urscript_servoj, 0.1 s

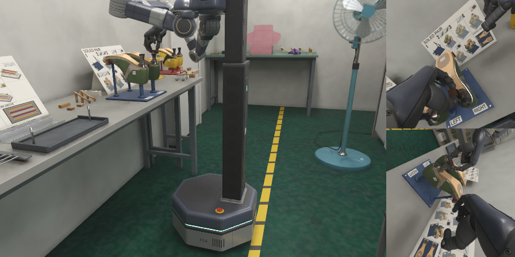R joints 52 58 -33 112 86 -106 -59, 436 -214 1124, 50 0 -87, 0 100 0, 27, tips 16 17 107, 16 76 107, 6 44 74, -10 40 66, -21 39 60. L joints 14 109 -77 122 76 -100 106, 352 -3 1102, 1 -4 -100, -100 1 -1, 18, tips 14 -30 124, 23 -63 126, 6 -63 125, -10 -42 56, -22 -41 51. Torso joints 601. Base. Camera -396 1522 1203, 31 -89 -32, -95 -32 -3
servoj([0.9059, 1.0149, -0.5698, 1.9562, 1.4944, -1.8476, -1.0242]) # right
rq_move(182) # right
set_thumb([0.016, 0.017, 0.107]) # right
set_index([0.016, 0.076, 0.107]) # right
set_middle([0.006, 0.044, 0.074]) # right
set_ring([-0.010, 0.040, 0.066]) # right
set_little([-0.021, 0.039, 0.060]) # right
servoj([0.2485, 1.9008, -1.3526, 2.1235, 1.3241, -1.7413, 1.8572]) # left
rq_move(206) # left
set_thumb([0.014, -0.030, 0.124]) # left
set_index([0.023, -0.063, 0.126]) # left
set_middle([0.006, -0.063, 0.125]) # left
set_ring([-0.010, -0.042, 0.056]) # left
set_little([-0.022, -0.041, 0.051]) # left
set_torso([0.601])
set_base([0.000, 0.000, 0.0000])

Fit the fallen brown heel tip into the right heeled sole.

servoj([0.9049, 1.0153, -0.5706, 1.9539, 1.4933, -1.8467, -1.0253]) # right
set_index([0.016, 0.076, 0.108]) # right
set_ring([-0.010, 0.040, 0.065]) # right
servoj([0.2501, 1.8925, -1.3656, 2.1286, 1.3127, -1.7356, 1.8611]) # left
rq_move(247) # left
set_thumb([0.016, -0.047, 0.119]) # left
set_index([0.022, -0.053, 0.123]) # left
set_middle([0.006, -0.055, 0.122]) # left
set_ring([-0.010, -0.042, 0.057]) # left
set_little([-0.021, -0.041, 0.052]) # left
set_base([0.000, 0.000, -0.0001])
